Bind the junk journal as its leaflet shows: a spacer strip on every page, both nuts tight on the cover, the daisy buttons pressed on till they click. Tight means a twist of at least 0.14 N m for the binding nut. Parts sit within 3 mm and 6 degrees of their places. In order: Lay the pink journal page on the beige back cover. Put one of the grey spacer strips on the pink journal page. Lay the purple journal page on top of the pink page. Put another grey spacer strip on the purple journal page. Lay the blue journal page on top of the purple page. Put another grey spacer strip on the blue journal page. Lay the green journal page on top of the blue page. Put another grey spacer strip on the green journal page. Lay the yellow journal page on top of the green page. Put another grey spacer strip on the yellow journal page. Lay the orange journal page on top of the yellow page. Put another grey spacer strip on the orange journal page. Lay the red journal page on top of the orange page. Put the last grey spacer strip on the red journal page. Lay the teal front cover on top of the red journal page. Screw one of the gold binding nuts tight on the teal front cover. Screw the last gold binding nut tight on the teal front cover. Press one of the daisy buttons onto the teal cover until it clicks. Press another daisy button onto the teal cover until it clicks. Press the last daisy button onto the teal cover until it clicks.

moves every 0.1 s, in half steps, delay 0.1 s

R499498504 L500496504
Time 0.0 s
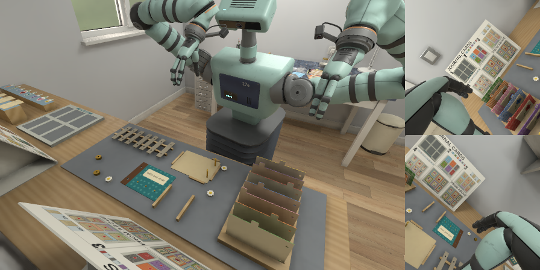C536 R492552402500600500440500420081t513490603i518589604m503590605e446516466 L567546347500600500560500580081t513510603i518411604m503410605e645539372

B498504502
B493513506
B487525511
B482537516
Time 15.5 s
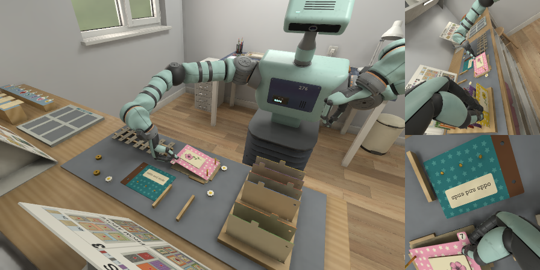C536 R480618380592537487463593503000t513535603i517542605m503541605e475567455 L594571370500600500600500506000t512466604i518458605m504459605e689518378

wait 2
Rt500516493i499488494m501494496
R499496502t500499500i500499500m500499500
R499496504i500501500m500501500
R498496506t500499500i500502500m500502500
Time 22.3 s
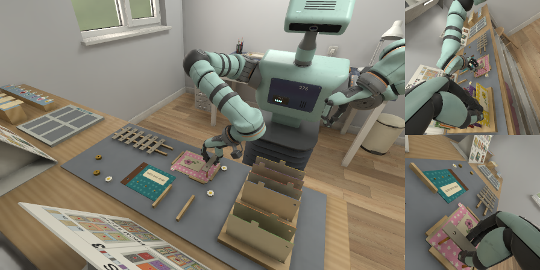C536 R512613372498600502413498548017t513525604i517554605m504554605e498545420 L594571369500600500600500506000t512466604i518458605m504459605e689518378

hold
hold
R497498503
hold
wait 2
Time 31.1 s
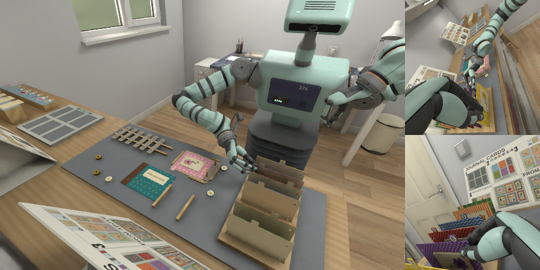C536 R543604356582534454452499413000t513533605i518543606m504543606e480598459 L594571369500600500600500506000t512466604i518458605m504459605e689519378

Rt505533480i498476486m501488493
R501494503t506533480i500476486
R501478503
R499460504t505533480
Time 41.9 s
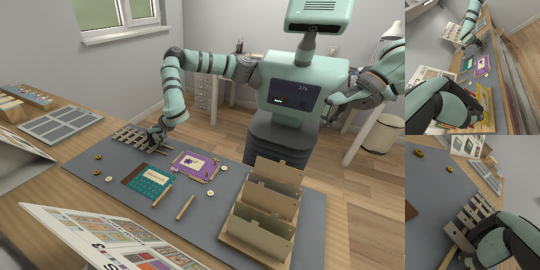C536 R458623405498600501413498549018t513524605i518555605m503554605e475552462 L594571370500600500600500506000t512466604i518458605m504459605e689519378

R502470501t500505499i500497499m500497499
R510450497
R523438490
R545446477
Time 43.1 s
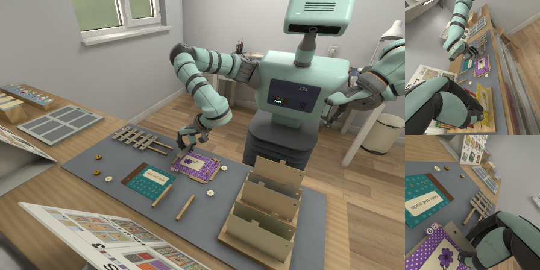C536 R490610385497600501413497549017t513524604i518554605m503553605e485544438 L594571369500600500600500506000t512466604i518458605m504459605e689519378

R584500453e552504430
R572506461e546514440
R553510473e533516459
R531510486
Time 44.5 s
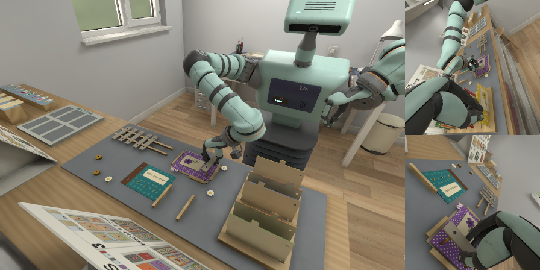C536 R512613372498600501413497550017t513524604i518554605m503553605e498546420 L594571369500600500600500506000t512466604i518458605m504459605e689519378

hold
R501500503500494500500
R501502503502490501500
R500502504503490499500
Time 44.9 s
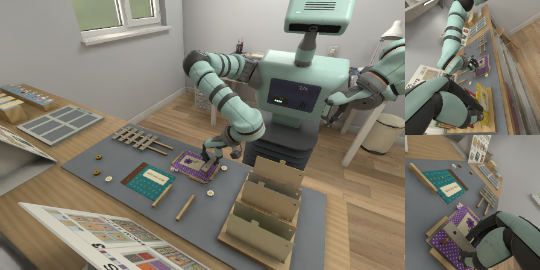C536 R512613372498600501412497548017t513524604i518554605m503553605e498546420 L594571369500600500600500506000t512466604i518458605m504459605e689519378

R500502504501490498500
R500504504
R499504502
R499506502
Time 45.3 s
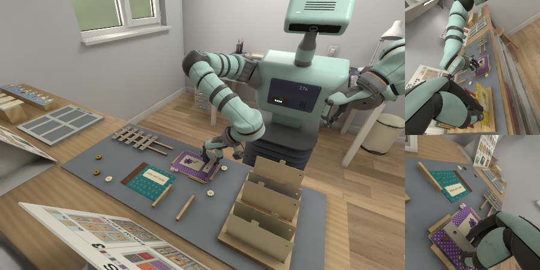C536 R512615373498600502409497542017t513524604i518554605m503553605e497546421 L594571369500600500600500506000t512466604i518458605m504459605e689519378

R501508503
R501504503
hold
hold
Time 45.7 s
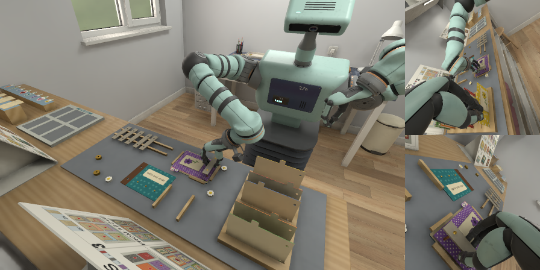C536 R512616373498600502409497542017t513524604i518554605m503553605e497548420 L594571369500600500600500506000t512466604i518458605m504459605e689519378

R499504502
R499512502
R499514502
R501514503
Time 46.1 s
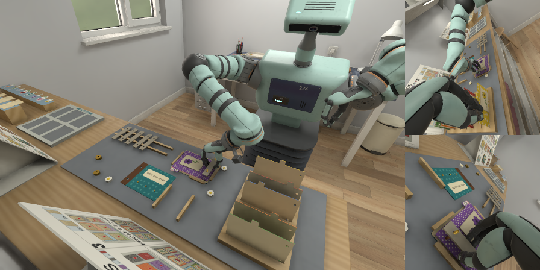C536 R512618373498600502409497542017t513524604i518554605m503553605e497549420 L594571369500600500600500506000t512466604i518458605m504459605e689519378

R500514504
R499514504
hold
R501500503
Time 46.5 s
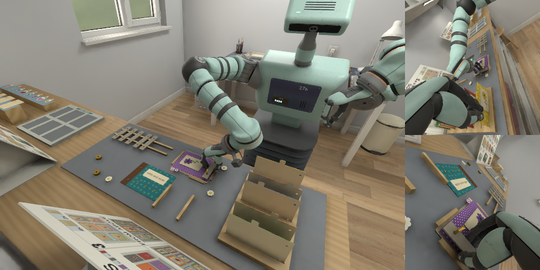C536 R512622373498600502409497542017t513524604i518554605m503553605e497551420 L594571369500600500600500506000t512466604i518458605m504459605e689519378

hold
Rt501506499i499498500
Rt501504499i500499500
R499498502t500501500i500499500m500499500
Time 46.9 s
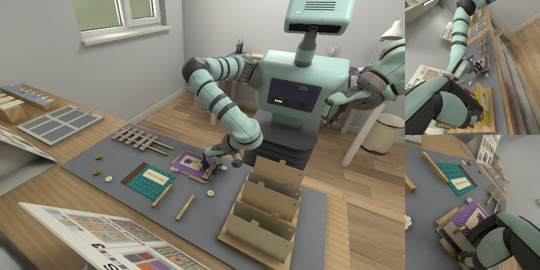C536 R512622373498600502409497542017t513524604i518554605m503553605e497551420 L594571369500600500600500506000t512466604i518458605m504459605e689519378

Rt500499500i501500500m500501500
Rt500498500i500501500m500502500
Rt500498500i500502500m500503500
Rt500498500i500503500m500503500
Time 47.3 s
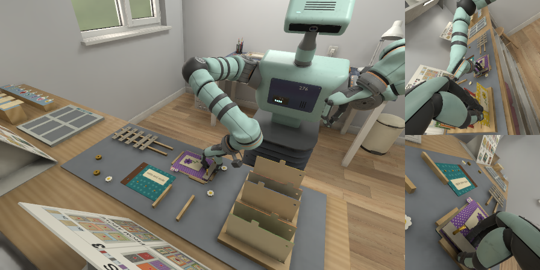C536 R512622373498600502409497542019t513522605i518554605m503554605e497551419 L594571369500600500600500506000t512466604i518458605m504459605e689519378

Rt500498500i500504500m500503500
Rt500498500i500504500
Rt500498500i500503500
Rt500498500
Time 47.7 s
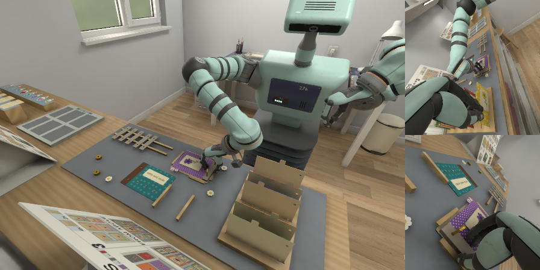C536 R512622373498600502409497542025t513521605i518558605m503557605e497551419 L594571369500600500600500506000t512466604i518458605m504459605e689519378

R499494502t500499500i501500500
R499476502498498499500i500499500
R499456502495496496500m500502500
R499444502492492493500
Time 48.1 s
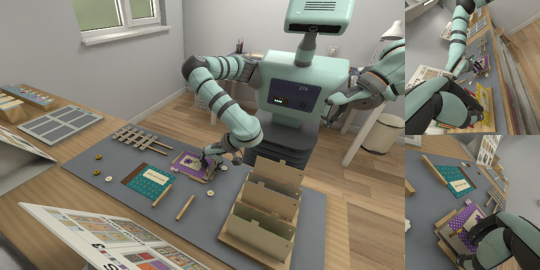C536 R512619373499600501409498541026t513519605i518559605m503557605e497550420 L594571369500600500600500506000t512466604i518458605m504459605e689519378

R500440500488486487500
R500452496483482483500i500501500e468494539
R499470491482480480500
R497482490480480480500
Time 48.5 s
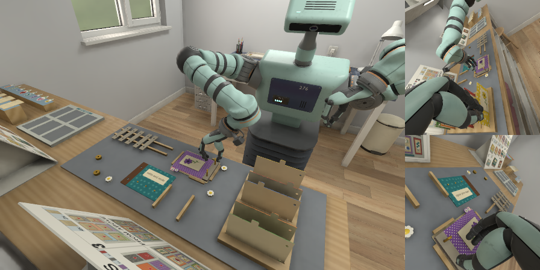C536 R512608371510599491405512530027t513519605i518558605m503559605e492545427 L594571369500600500600500506000t512466604i518458605m504459605e689519378

R499486491478480479500
R500484489478480479500
R500484489480480480500
R500484489480480480500
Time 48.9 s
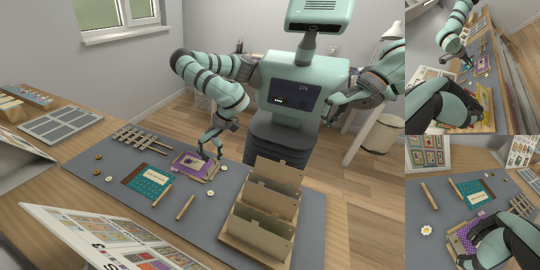C536 R512605368527594479405530512027t513519605i518559605m503559605e485548436 L594571369500600500600500506000t512466604i518458605m504459605e689518378

R500484489477478481500
R502486490477478481500
R502486490478480479500
R501486487477480481500
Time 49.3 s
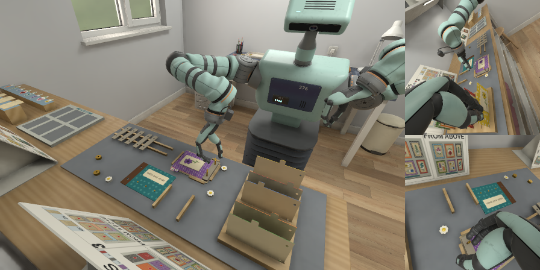C536 R513602365545584470411544491027t513519605i518559605m503559605e480553445 L594571369500600500600500506000t512466604i518458605m504459605e689518378

R503488486477478483500
R506490485473478486500
R508492484473480487500
R513496483471480491500
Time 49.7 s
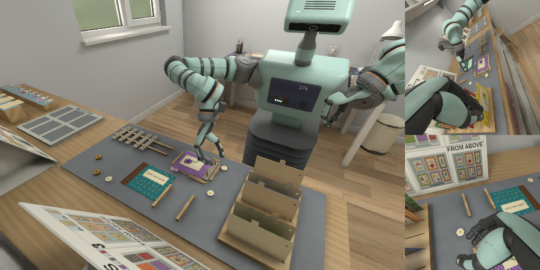C536 R514600361560572464420550468027t513519605i518559605m503559605e476559452 L594571369500600500600500506000t512466604i518458605m504459605e689518378

R515498482470482495500
R518500481469482497500
R519502479468482499500
R519502479466484500500
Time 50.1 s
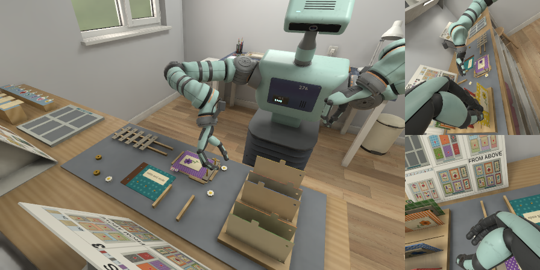C536 R518600356567561459428543446027t513519605i518559605m503559605e475565455 L594571369500600500600500506000t512466604i518458605m504459605e689518378

R518502481468484499500
R520502482468482499500
R520504480468482501500
R519504479468484501500
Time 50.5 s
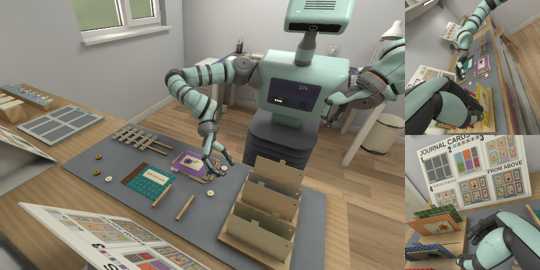C536 R522600351573551455436528428027t513519605i518559605m503559605e475573456 L594571369500600500600500506000t512466604i518458605m504459605e689518378

R519502479468484499500
R519502479468484499500
R519502479468484499500
R515502482473486498500
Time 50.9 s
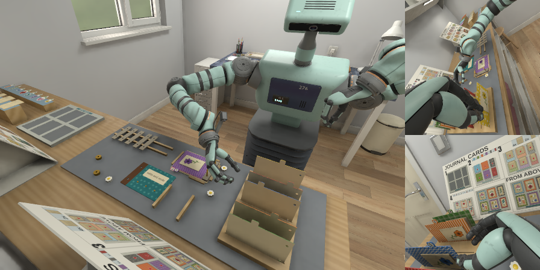C536 R526601346579540454446509416027t513519605i518559605m503559605e476582455 L594571369500600500600500506000t512466604i518458605m504459605e689518378

R513500488479490499500
R507498494489496500500
hold
hold
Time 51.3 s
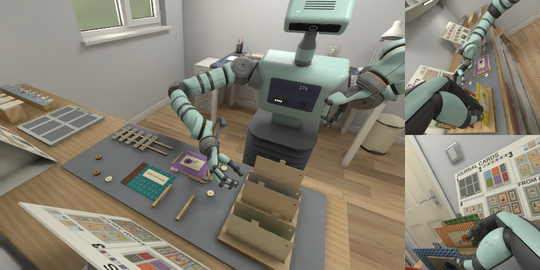C536 R528602343582534454452498413027t513519605i518559605m503559605e478586453 L594571369500600500600500506000t512466604i518458605m504459605e689518378

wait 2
R503498503
R506498502500498500500
R506496502
hold
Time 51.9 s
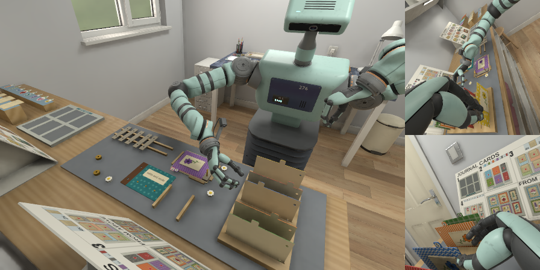C536 R528602343582534455452498412027t513519605i518559605m503559605e478586453 L594571369500600500600500506000t512466604i518458605m504459605e689518378

hold
R512502496t500503500i500499500m500497500
R524508488500502500500t500505500i500497500m500495500
R527510485t500505500
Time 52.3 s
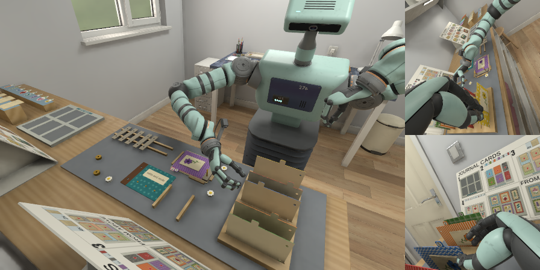C536 R530602343582534455452498412025t513521605i518559605m503558605e478587452 L594571370500600500600500506000t512466604i518458605m504459605e689518378

R526508487t500505500i500497500m500495500
R517504494t500504500i500497500m500495500
Rt500504500i500497500m500495500
Rt500504500i500497501m500495500
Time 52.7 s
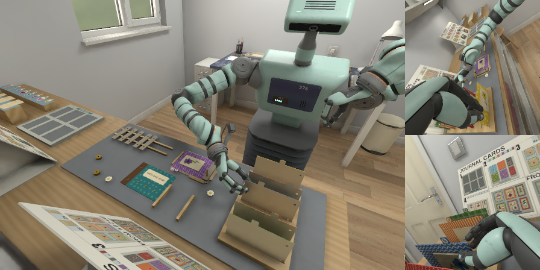C536 R534604340582534454452499413015t513526605i518555605m503552605e481593449 L594571369500600500600500506000t512466604i518458605m504459605e689518378

Rt500505500i500497500m500495500
Rt500505500i500496500m500495500
Rt499505500i500494500m500495500
Rt499505500m500495500
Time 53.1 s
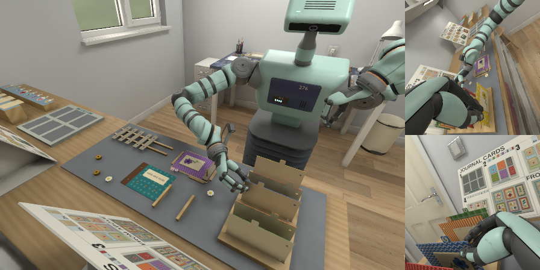C536 R534604340582534454451499413005t513531605i518551605m503546605e481593449 L594571369500600500600500506000t512466604i518458605m504459605e689518378

Rt500505500i500495500
Rt500500499i500494500m501500500
R501494503t500503499i500496500m501498499
R501478503t501516494i499492496m501493496
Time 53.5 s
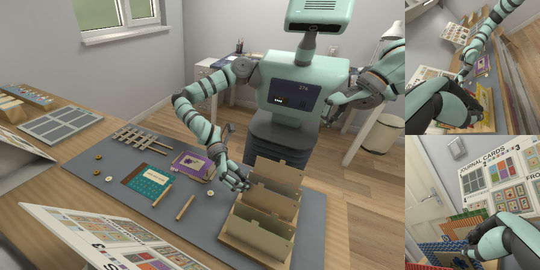C536 R534604340582534454451498413000t513533605i518545606m503545606e481593449 L594571369500600500600500506000t512466604i518458605m504459605e689518378

R499458504t503529486i498485491m501488494
R481446510504500500500t505536478i498479487m501486492
R460442521508500497500
R436452533513502494500i497480488m499485491
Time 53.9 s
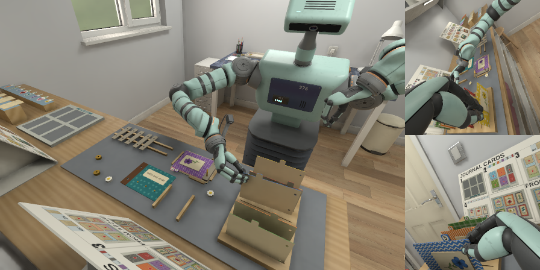C536 R532597341582535454451500413000t513536604i519543605m506544606e479587449 L594571369500600500600500506000t512466604i518458605m504459605e689518378

R416466541517502494500t505533479e475432550
R408472544517502494500
R413476544520502493500
R426482543525504490500 L502496501
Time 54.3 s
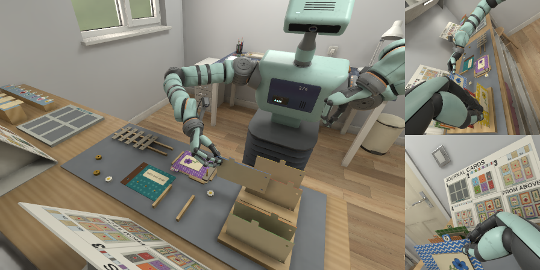C536 R513589350583536457450514415000t512537604i518544605m502543606e474573460 L594571370500600500600500506000t512466604i518458605m504459605e689519378

R441492542530504488500
R455500539535504487500
R463504535535504487500
R466504532534504489500
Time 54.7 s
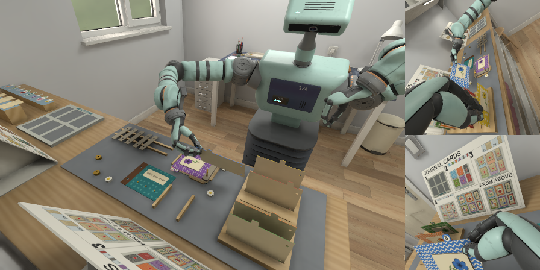C536 R500588359585537463449538423000t512537604i518544605m502543606e473568468 L594571369500600500600500506000t512466604i518458605m504459605e689519378

R466504532534504489500
R466504532535504487500
R468506533535504487500
R468506533534506489500
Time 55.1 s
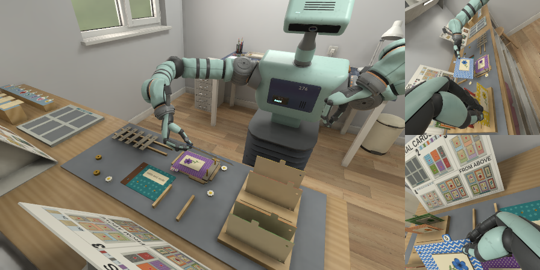C536 R492590366588537470452561437000t512537604i518544605m502543606e473564469 L594571369500600500600500506000t512466604i518458605m504459605e689519378

R468506533534506489500
R469508531534504489500
R472512528535504487500
R476516525535504487500
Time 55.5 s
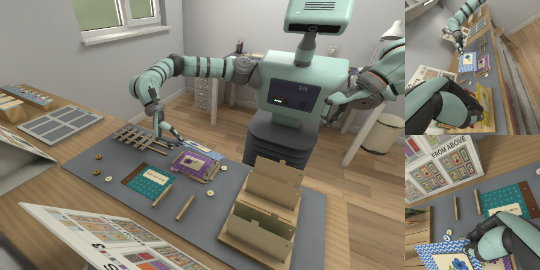C536 R485592373590536476457579457000t512537604i518544605m502543606e473561468 L594571369500600500600500506000t512466604i518458605m504459605e689519378

R481520521534504489500
R487526518534504489500
R492532516534504489500
R495536513534504489500
